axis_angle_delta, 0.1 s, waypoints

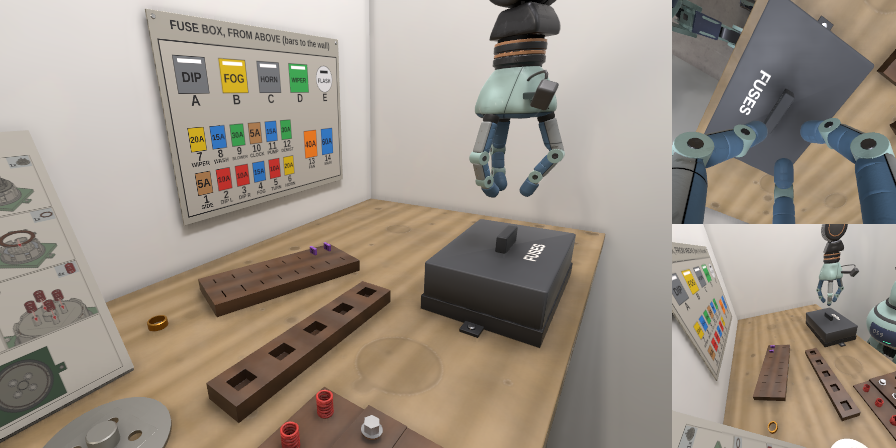R 296 -137 165, -1 1 -100, 99 -17 -1, 34, tips 0 -25 147, 22 12 147, -21 12 146. Base. Camera 278 412 282, 44 -84 -31, -89 -45 -4

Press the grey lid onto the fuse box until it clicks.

position: 0.0 0.0 2.5; rotation: -0.52 -0.03 -0.86 0.6; gripper: 3.3; thumb: 0.0 0.0 0.0; index: 0.0 0.0 0.0; middle: 0.0 0.0 0.0
base: 0.0 0.0 0.0
